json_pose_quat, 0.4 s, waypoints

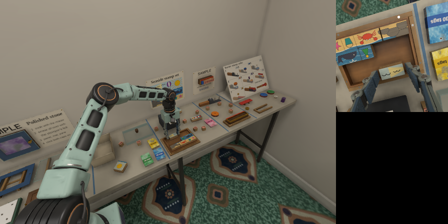R 442 -476 846, 0 0 -100, 1 100 0, 65. Base. Camera -216 -201 1519, 76 -30 -58, -44 -89 -11
{"arm": {"position": [0.442, -0.476, 0.846], "rotation": [0.001, -0.006, -1.000, 0.000], "gripper": 0.065}, "base": [0.000, 0.000, 0.000]}

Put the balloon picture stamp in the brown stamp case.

{"arm": {"position": [0.440, -0.469, 0.865], "rotation": [-0.002, -0.006, -1.000, 0.003], "gripper": 0.062}}
